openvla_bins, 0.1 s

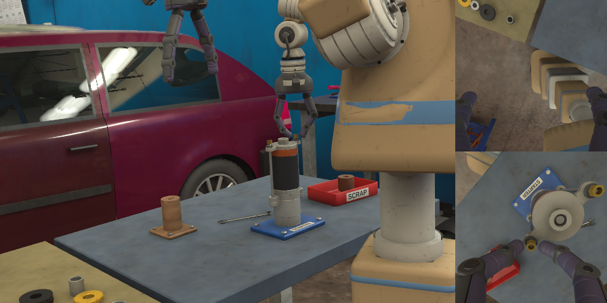R 168 -48 1390, 7 98 20, -99 5 10, 16, tips 0 -16 147, 0 16 147. L -58 -133 919, 7 98 19, 44 -21 88, 126, tips 0 75 146, 0 -74 147. Base. Camera 470, -7 -98 -19

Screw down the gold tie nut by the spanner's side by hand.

128 128 127 126 97 122 34 128 128 128 128 128 128 128 128 128 128 128 128 255 128 128 128 128 128 128 128 128 128
